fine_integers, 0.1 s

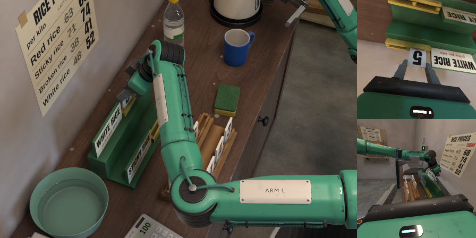R 444 -255 309, 32 95 -7, 92 -29 28, 110. L 755 24 168, 56 -3 -83, 6 100 1, 49. Camera 306 908 1316, 20 -58 -79, -95 -33 0
44385,-25515,30925,-13899,-13317,-15893,11000,75484,2447,16844,814,25406,-158,4880

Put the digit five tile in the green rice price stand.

44395,-25538,30913,-13900,-13335,-15897,11000,75466,2413,16739,818,25417,-144,5880
